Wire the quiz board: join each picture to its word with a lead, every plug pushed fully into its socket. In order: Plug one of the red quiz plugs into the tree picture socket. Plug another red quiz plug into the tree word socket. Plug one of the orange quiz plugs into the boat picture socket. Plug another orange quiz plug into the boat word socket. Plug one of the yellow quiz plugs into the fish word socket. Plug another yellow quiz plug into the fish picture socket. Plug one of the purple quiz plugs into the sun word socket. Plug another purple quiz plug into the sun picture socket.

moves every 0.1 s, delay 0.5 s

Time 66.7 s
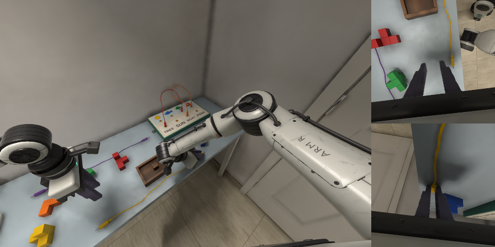C544 R519643344556571542440500580012e540549312 L422619291500600499557499418034e365542244

R498489498497507515500 L503511483490499514500e526505536
R498490497497507515500 L503514486490499514500e529508535
R497490496497508515500 L503517489490499513500e533506534
R496490496497508515500 L503518492490499513500e535506532
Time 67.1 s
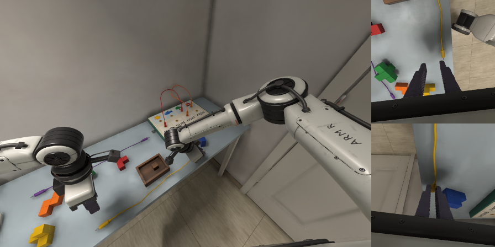C544 R519637343543583535449490586012e552542314 L424620281479596484559499419034e371543258

R495490496497507515500 L502519496490498513500e536507529
R495491496497507515500 L501519498491499513500e535512524
R495491495497507515500 L501511500495500508500
R495492495498506514500
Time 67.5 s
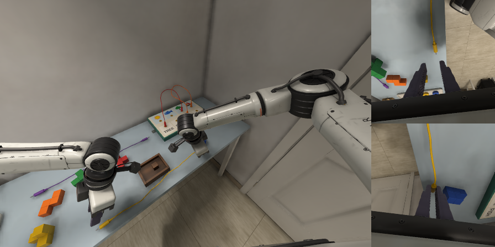C544 R518631342526593527462484591012e567537314 L425625275459586469560500420034e382545274

R496495497499504509500 L500500500
L499501500
R500500500
L500500500
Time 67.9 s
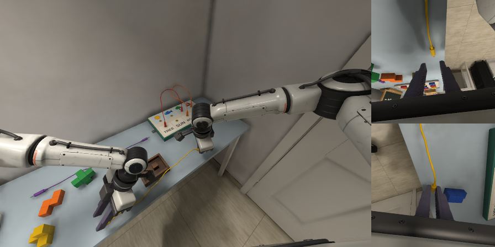C544 R516627340506598521477481595012e580536311 L426633273444571457561501421034e398549286

L501501500500499500488
L502510500500497500500
L503518501500496500500
L502519501
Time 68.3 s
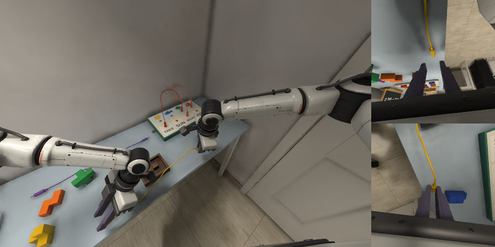C544 R515625339496598520484480597012e587537309 L426634273444571457561501421034e399550287

L501517500
L500512500
L500508500
hold
L500503500
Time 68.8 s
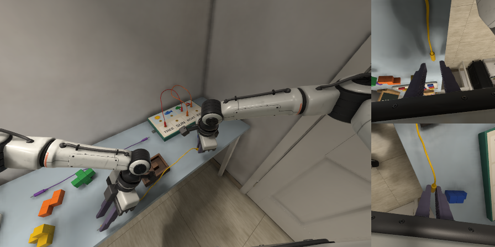C544 R515625339497598520484480597012e587537309 L427638273445571455564501423034e400553287

L500503500500500499479
hold
hold
hold
